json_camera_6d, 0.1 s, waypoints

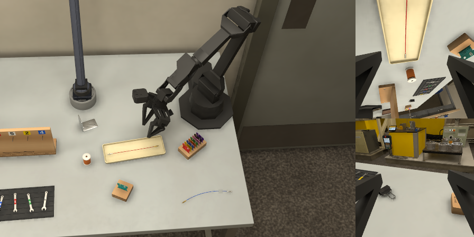R -910 91 1611, 43 81 -40, -89 32 -32, 66. L -109 35 1754, -49 75 45, 29 63 -72, 66. Camera 1571, 7 -58 -81
{"right": {"position": [-0.910, 0.091, 1.611], "rotation": [0.131, -0.500, -0.856, -0.892, 0.317, -0.322], "gripper": 0.066}, "left": {"position": [-0.109, 0.035, 1.754], "rotation": [0.824, 0.223, 0.521, 0.288, 0.626, -0.724], "gripper": 0.066}}

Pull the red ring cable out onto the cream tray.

{"done": true}
